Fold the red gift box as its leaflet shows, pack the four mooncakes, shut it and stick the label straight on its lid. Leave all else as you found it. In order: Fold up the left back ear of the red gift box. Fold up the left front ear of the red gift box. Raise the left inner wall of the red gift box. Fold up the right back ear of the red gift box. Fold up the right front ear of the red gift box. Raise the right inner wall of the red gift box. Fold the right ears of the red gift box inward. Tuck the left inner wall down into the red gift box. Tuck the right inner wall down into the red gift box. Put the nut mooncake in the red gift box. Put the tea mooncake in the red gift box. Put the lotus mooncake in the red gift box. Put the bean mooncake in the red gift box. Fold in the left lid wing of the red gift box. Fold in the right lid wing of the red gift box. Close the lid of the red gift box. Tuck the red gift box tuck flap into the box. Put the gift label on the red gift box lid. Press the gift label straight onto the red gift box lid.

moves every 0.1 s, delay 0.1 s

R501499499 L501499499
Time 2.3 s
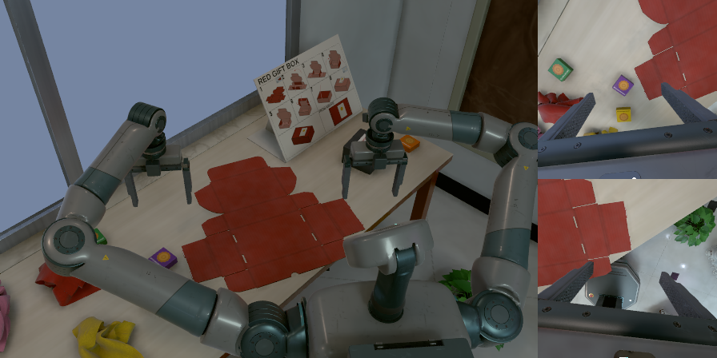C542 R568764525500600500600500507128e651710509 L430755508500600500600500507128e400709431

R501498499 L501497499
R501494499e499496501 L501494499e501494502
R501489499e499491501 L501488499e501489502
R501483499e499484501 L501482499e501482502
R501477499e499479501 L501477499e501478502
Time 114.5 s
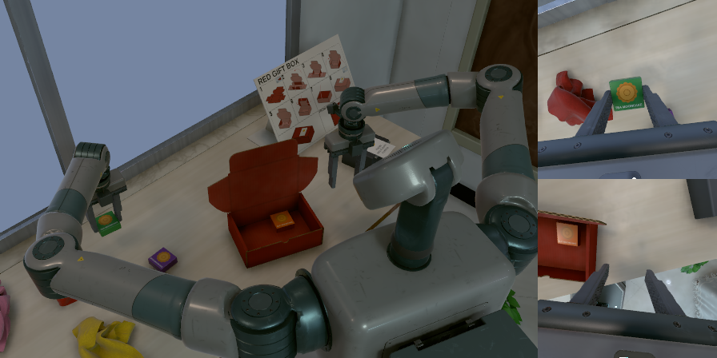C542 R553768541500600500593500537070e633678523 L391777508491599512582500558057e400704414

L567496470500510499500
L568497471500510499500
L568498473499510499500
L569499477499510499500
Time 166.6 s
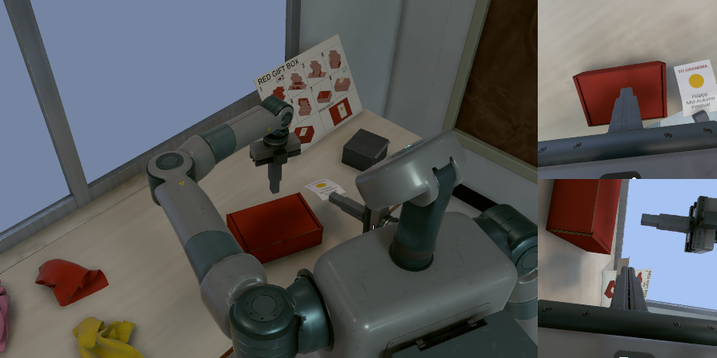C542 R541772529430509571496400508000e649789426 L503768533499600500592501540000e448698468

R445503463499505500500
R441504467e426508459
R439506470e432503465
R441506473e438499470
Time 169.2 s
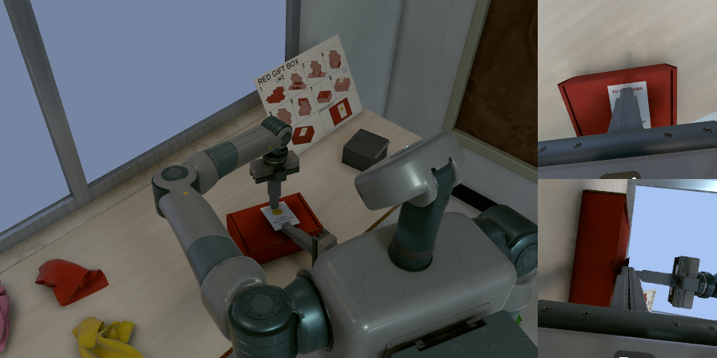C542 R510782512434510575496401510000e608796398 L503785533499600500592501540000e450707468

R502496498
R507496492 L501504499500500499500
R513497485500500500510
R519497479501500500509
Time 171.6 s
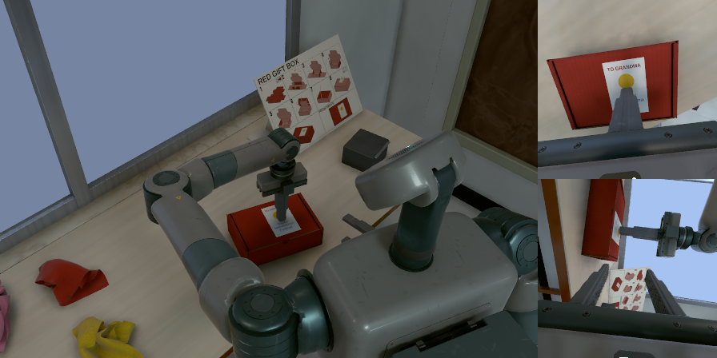C542 R550772501434510575496401510071e649785389 L508785521500600500592500540000e445708465

L501504498
L501496497
L503490493
L506490485
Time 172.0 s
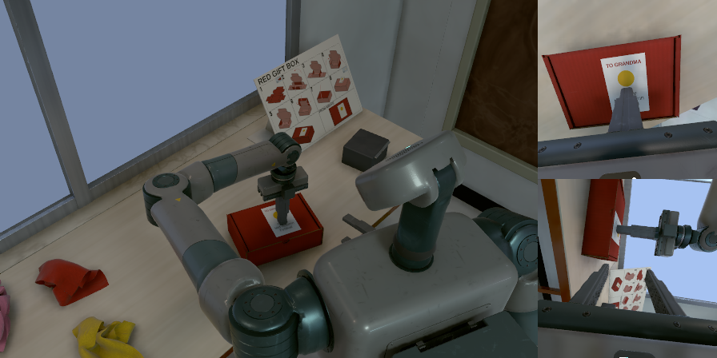C542 R550772501435510575496401510071e649785389 L509787520500600500592500540000e445709465

L508495478
L507504480
L504510488
L502510495
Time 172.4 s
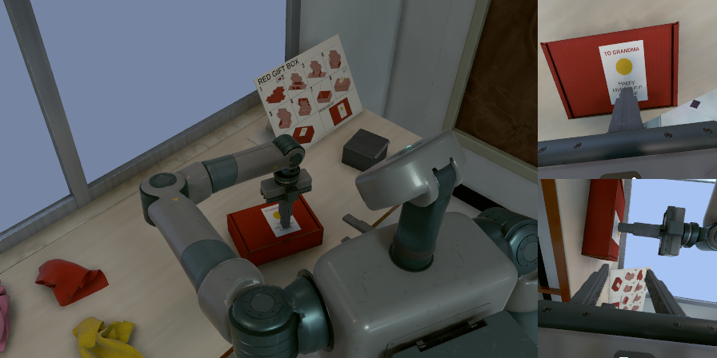C542 R550772501435510575496401510071e649785389 L511785515500600500592500540000e443709464

L501503498
L500484498
L501465498
L501448497
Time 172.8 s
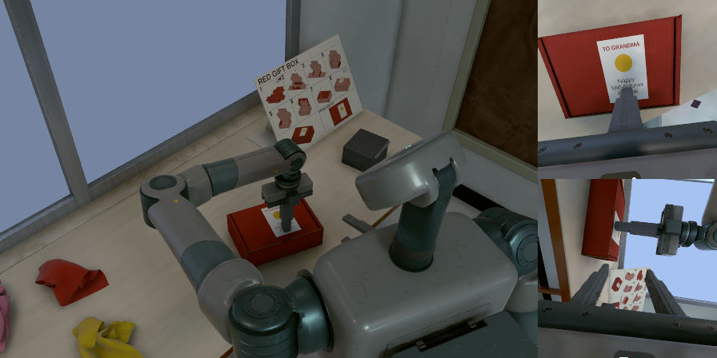C542 R550773501435510575496401510071e649785389 L511787514500600500592500540000e443709464

L502442495
L502441493
L502445492
L502461494
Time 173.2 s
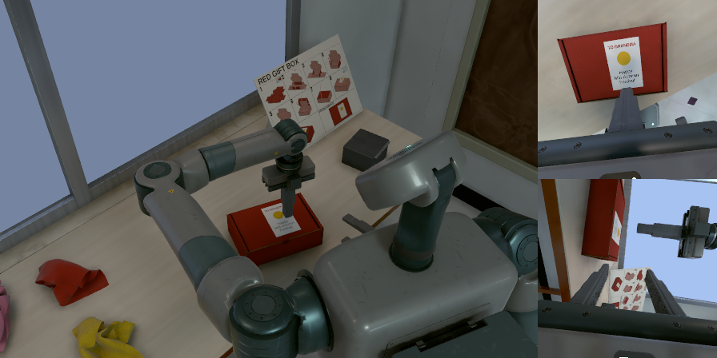C542 R550772501435510575496401510071e649785389 L512769513500600500592500540000e442699464

L501479496500501500540
L500493498500500500540
L500498499500500500540
L500499499500500500531
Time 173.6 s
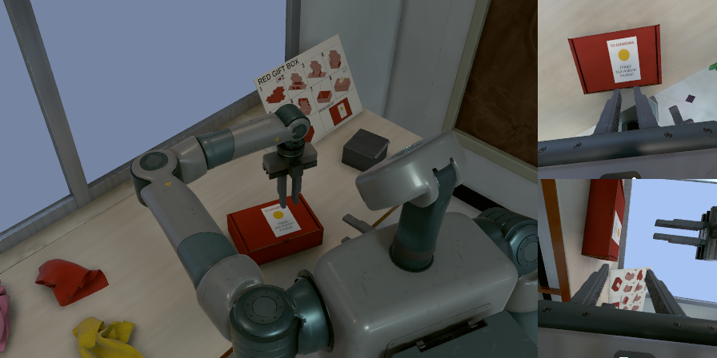C542 R550772501435510575496401510071e649785389 L512759511500600500592500539038e441693464

hold
hold
hold
hold
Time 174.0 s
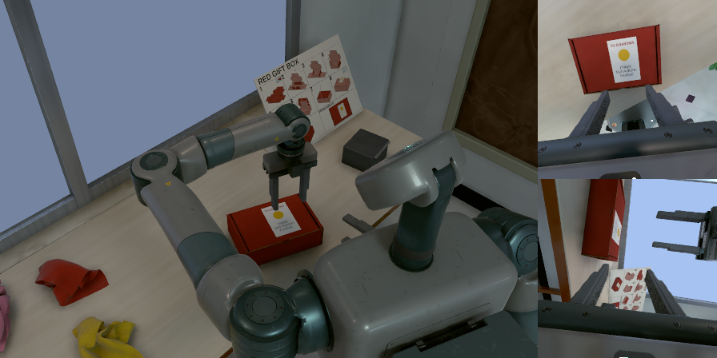C542 R550772501435510575496401510071e649785389 L512759511500600500592500539069e441693465

hold
hold
hold
hold
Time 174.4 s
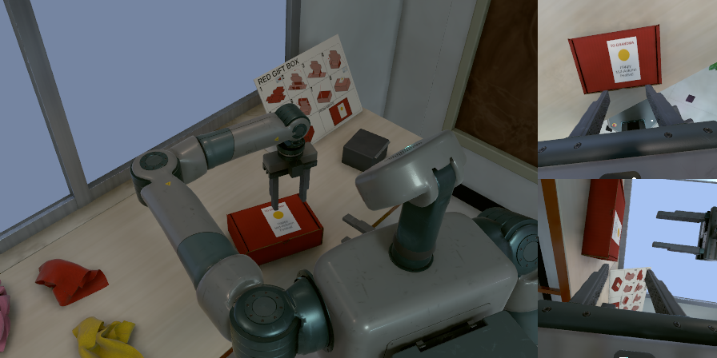C542 R550772501435510575496401510071e649785389 L512759511500600500592500539069e441693465

hold
hold
hold
hold
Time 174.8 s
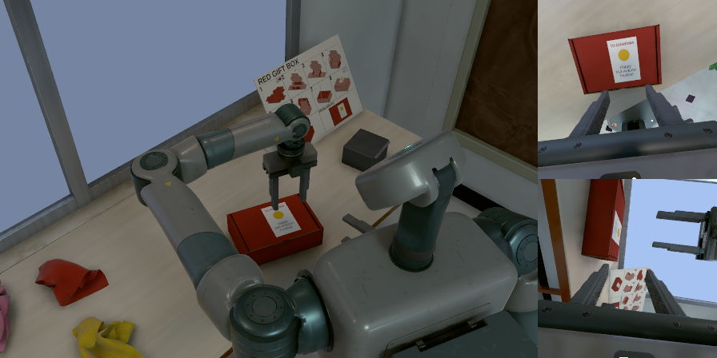C542 R550772501435510575496401510071e649785389 L512759511500600500592500539069e441693465

done
